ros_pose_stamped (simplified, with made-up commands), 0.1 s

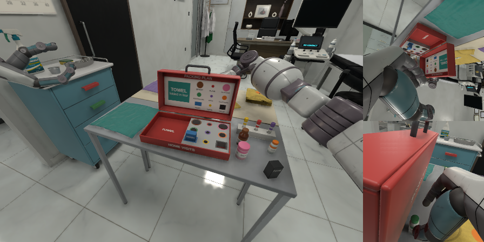R 913 -237 93, -32 32 -89, 41 89 18, 30, tips 21 23 153, 22 92 155, 9 54 93. L 780 318 336, 62 -73 27, 31 55 77, 52, tips 21 -22 153, 30 -94 155, 6 -94 154. Base. Head -6 36. Camera 267 -10 440, 80 -9 -59, -11 -99 0
right_pose: {position: {x: 0.9130, y: -0.2369, z: 0.0932}, orientation: {x: -0.190, y: -0.954, z: -0.132, w: 0.192}}
right_gripper: {position: 0.0295}
right_thumb: {thumb_x: 0.0213, thumb_y: 0.0232, thumb_z: 0.1533}
right_index: {index_x: 0.0216, index_y: 0.0922, index_z: 0.1550}
right_middle: {middle_x: 0.0087, middle_y: 0.0540, middle_z: 0.0925}
left_pose: {position: {x: 0.7795, y: 0.3175, z: 0.3363}, orientation: {x: 0.472, y: 0.375, z: 0.027, w: 0.798}}
left_gripper: {position: 0.0515}
left_thumb: {thumb_x: 0.0214, thumb_y: -0.0219, thumb_z: 0.1530}
left_index: {index_x: 0.0297, index_y: -0.0937, index_z: 0.1546}
left_middle: {middle_x: 0.0060, middle_y: -0.0940, middle_z: 0.1542}
base: {forward: 0.0000, left: 0.0000, turn_left: 0.000}
head: {pan: -0.106, tilt: 0.630}

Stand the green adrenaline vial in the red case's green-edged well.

right_pose: {position: {x: 0.9104, y: -0.2357, z: 0.0877}, orientation: {x: -0.188, y: -0.955, z: -0.129, w: 0.192}}
right_gripper: {position: 0.0296}
right_thumb: {thumb_x: 0.0213, thumb_y: 0.0233, thumb_z: 0.1534}
right_index: {index_x: 0.0216, index_y: 0.0928, index_z: 0.1550}
right_middle: {middle_x: 0.0087, middle_y: 0.0541, middle_z: 0.0927}
left_pose: {position: {x: 0.7789, y: 0.3178, z: 0.3367}, orientation: {x: 0.472, y: 0.374, z: 0.027, w: 0.798}}
left_gripper: {position: 0.0520}
left_thumb: {thumb_x: 0.0216, thumb_y: -0.0221, thumb_z: 0.1531}
left_index: {index_x: 0.0297, index_y: -0.0939, index_z: 0.1546}
left_middle: {middle_x: 0.0060, middle_y: -0.0942, middle_z: 0.1543}
base: {forward: 0.0000, left: -0.0002, turn_left: 0.000}
